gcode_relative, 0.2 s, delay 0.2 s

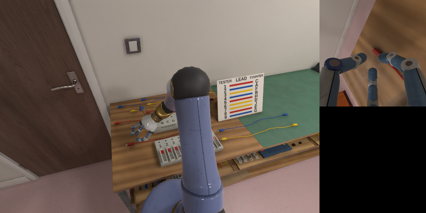R 480 136 872, 1 71 -70, -2 -70 -71, 26, tips 0 -21 147, 18 10 147, -18 10 147. Base. Head -15 44. Camera 20 130 1509, 70 -19 -69, -26 -97 0

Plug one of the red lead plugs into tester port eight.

G91 G1 X-1.3 Y16.2 Z-13.5 A0.0 B0.2 C0.5 S26.1
